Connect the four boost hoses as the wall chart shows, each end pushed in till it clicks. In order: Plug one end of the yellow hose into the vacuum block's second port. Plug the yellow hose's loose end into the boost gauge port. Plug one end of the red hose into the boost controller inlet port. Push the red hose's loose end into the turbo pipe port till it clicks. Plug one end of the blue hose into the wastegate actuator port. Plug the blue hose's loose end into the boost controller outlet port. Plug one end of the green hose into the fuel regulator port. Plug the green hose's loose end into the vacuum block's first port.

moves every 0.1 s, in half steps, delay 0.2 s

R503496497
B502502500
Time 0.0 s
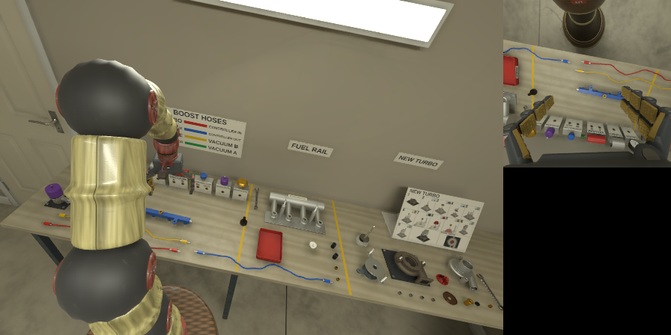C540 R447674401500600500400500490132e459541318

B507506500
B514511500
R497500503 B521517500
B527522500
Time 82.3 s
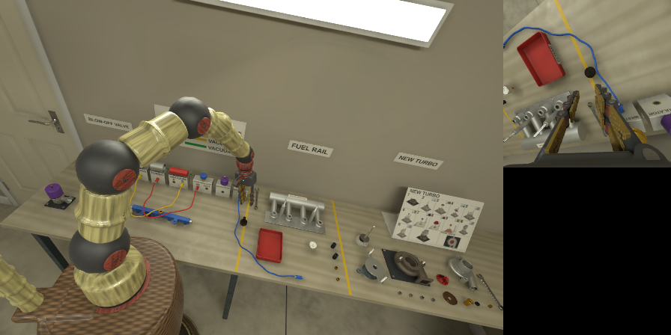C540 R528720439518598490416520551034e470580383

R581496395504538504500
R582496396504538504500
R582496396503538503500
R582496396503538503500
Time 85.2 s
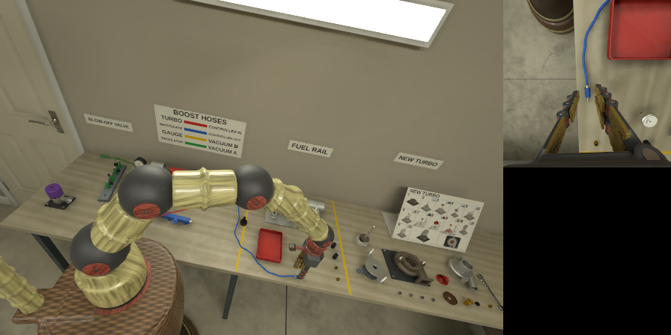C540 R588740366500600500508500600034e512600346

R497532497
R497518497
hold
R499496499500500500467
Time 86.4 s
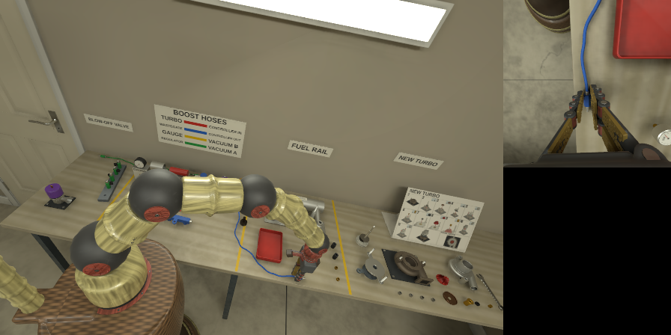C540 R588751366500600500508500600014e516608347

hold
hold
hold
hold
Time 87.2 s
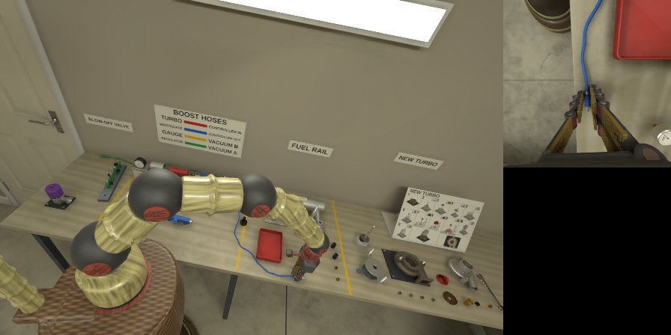C540 R588749366500600500508500600013e515606347

R443390529499474501500
R436396536500472503500
R422416543500470503500
R406440549500466503500
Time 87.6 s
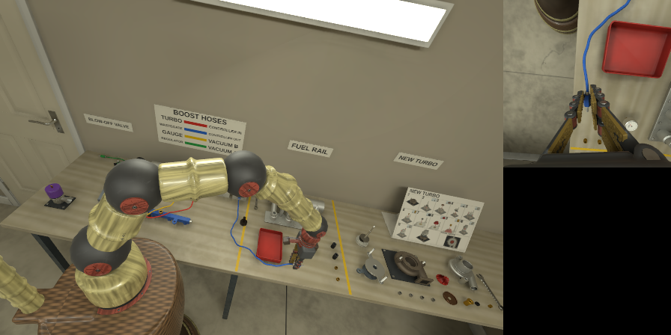C540 R579728371501600500495500600013e504588347

R393466554500464503500
R389484558500464503500
R386496558500466503500
R386498558501466501500
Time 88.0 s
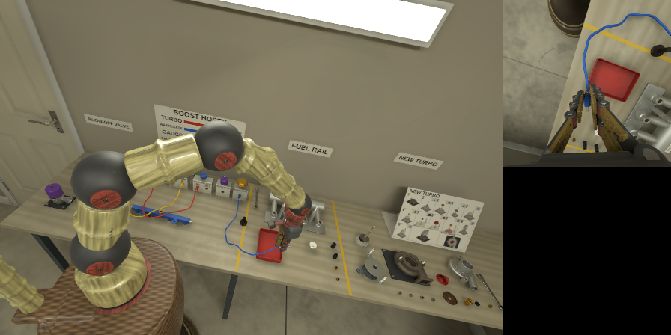C540 R560715382501600500471500596013e489574350

R388498559501466501500
R388498562501466501500
R389498566500466503500
R394498571500468503500
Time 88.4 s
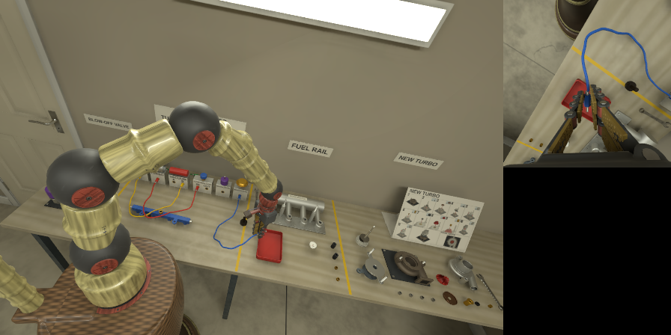C540 R536715395501600500448501585013e476568356

R400498579501468501500
R404498583501470501500
R407496588501470501500
R410496591503470503500
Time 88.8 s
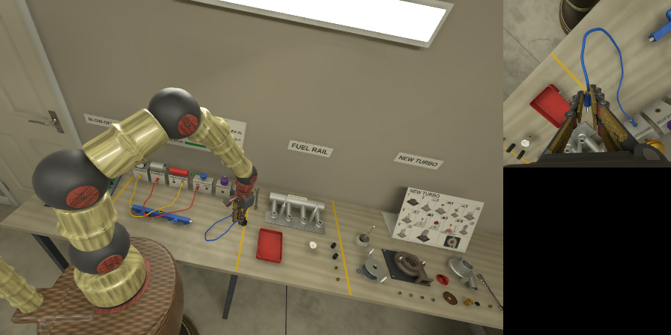C540 R513715410501600500429501570013e465566362

R412498593503472503500
R412498593501472501500
R412498593501472501500
R412498593501470501500
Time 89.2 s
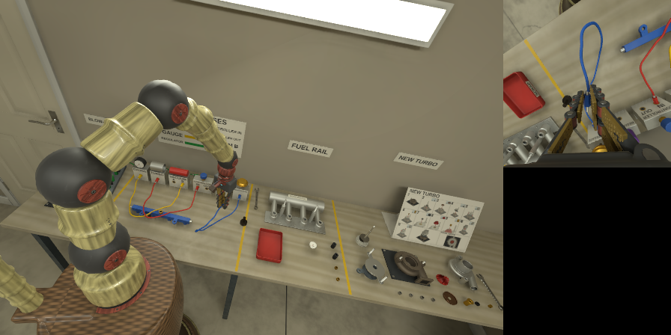C540 R494715430501600500415501553013e457567371

R414508592501470501500
R421526588501470501500
R443562570503470503500
R469592551503470503500
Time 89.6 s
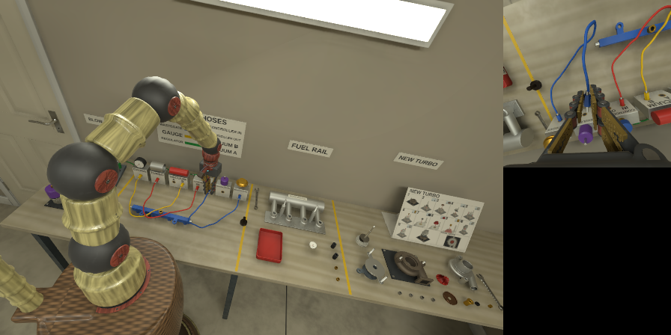C540 R478715448501600500407501536013e449570383

R490600532503476503500
R499586524503484500500
R502560518504492498500
R501536514
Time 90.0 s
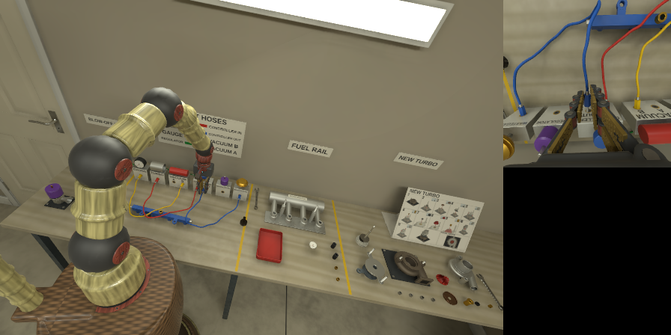C540 R468733463500600499401500514013e449584397

R499516507
hold
hold
hold
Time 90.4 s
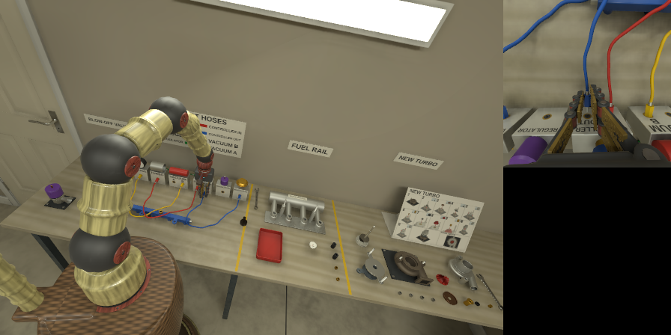C540 R468743466500600501401500510013e450591402

hold
hold
Re497522494
Re498522493
hold
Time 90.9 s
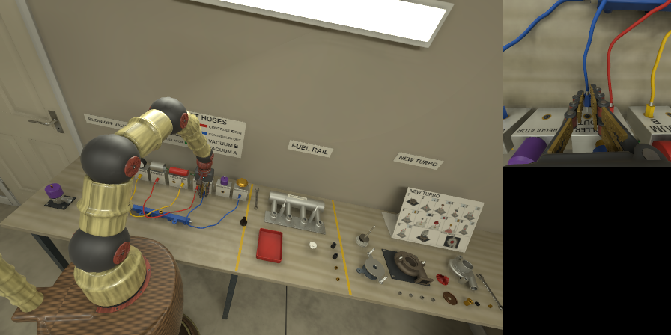C540 R468743466500600501401500510013e450592402

hold
hold
hold
hold
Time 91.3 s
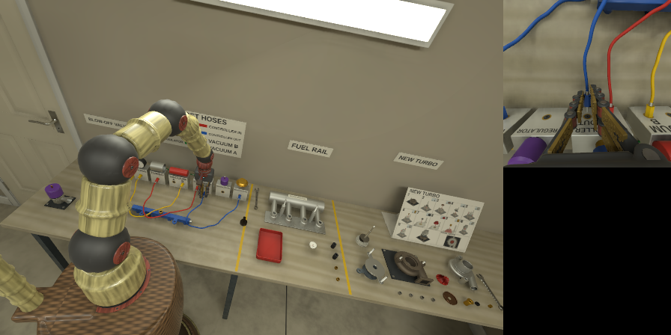C540 R468743466500600501401500510013e449593400

R500494506500496500500
R503494514500494500500
R502496515
R500498511
R499496510
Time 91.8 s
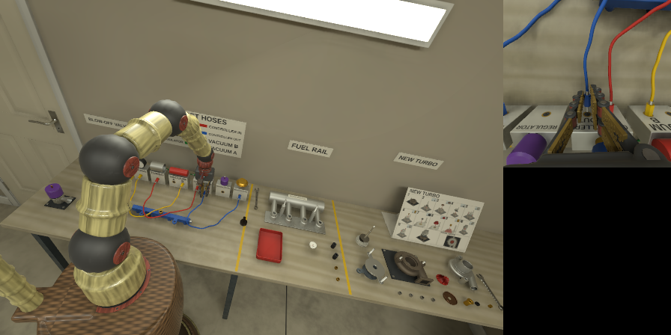C540 R469743467500600501400500508013e450593401

R500494508
hold
R499496504
hold
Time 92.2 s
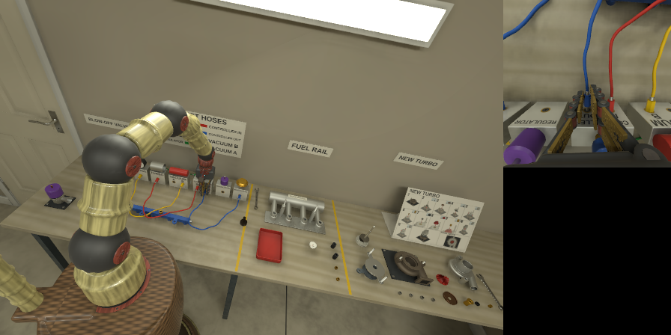C540 R469743470500600500400500507013e450595403

hold
hold
R499496507
R500494511
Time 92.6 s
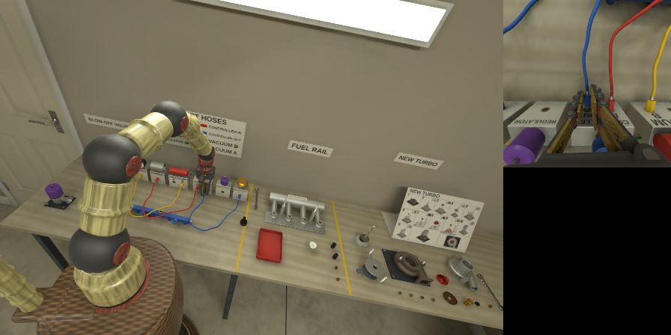C540 R469743470500600500400500508013e450595403

R501492523503498500500
R504488531506496500500
R504484537510496498500
R505480545513496498500
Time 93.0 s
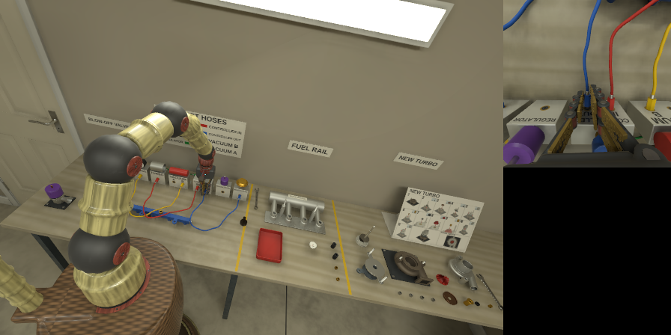C540 R469743472500600499400500507013e450596404

R505476551513496498500
R506474552515496498500
R508474553
R506472555
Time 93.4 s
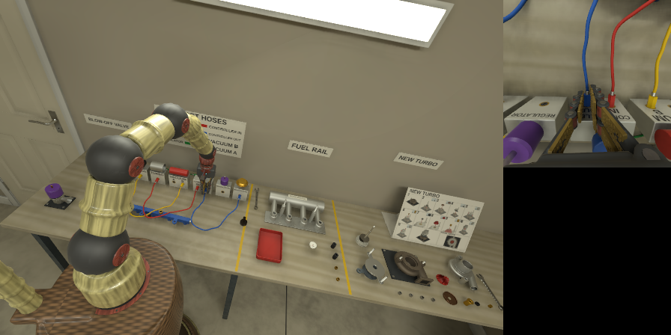C540 R469743474500600500400500505012e450598405

R508472556
R506472555517498497500
hold
hold
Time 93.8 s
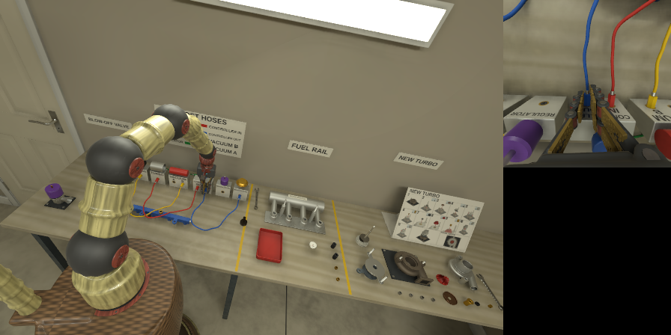C540 R469743474500600500400500505012e450598406

R506474549515498498500
R506478541513498498500
R504480534510498498500
R501484525508498500500
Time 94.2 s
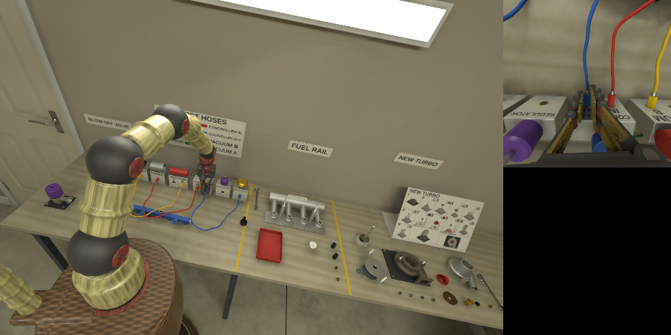C540 R469743474500600500400500504012e450598406

R501486517507498498500
R499490510504498498500
R497492503503500500500
R497494497501500501500
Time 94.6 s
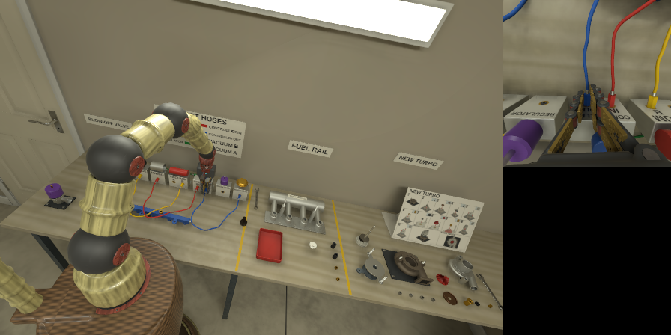C540 R469743474500600500400500504012e450597406

R497496494
hold
R497496494500498500500
hold
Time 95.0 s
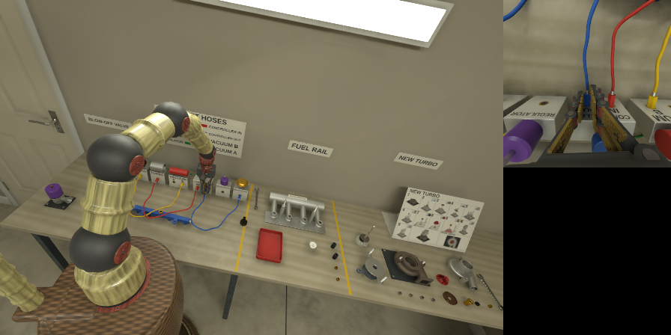C540 R469743474500600500400500505012e450596405

R497496494500500500518
hold
hold
hold
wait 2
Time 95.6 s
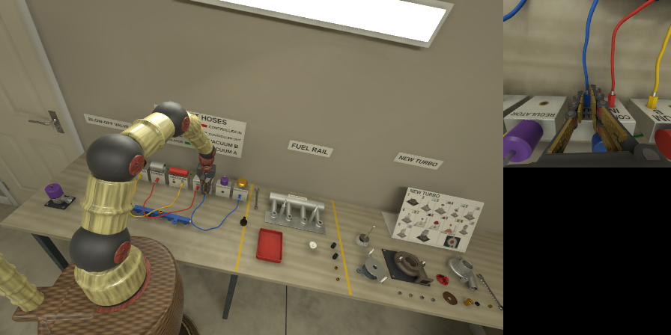C540 R469743474500600500400500505012e450596405

R499496499
hold
R498492496500500500504
R497474486
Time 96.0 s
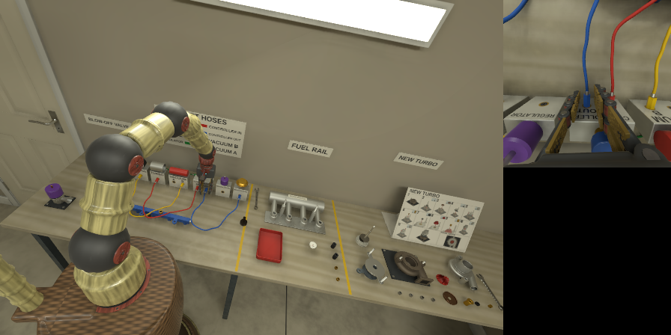C540 R469743473500600500400500504030e450596404

R496446475500502500500
R495412470500510500500
R493388469500518500500
R493374475499528501500
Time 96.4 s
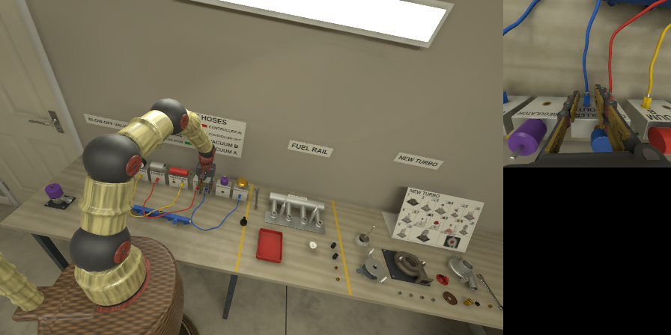C540 R469738471500600500400500505034e449591401

R491374486499536501500
R481394515499550501500
R469422542499564501500
R463458564497570503500
